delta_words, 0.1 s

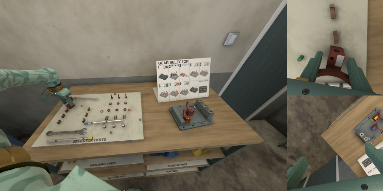R 509 45 210, 0 100 0, -93 0 36, 110. L -516 472 455, 0 100 0, -96 0 28, 48. Base. Camera 526, 0 66 75, 100 0 0

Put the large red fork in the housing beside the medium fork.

R right 0 L down 10 tipaway 0 B500500500
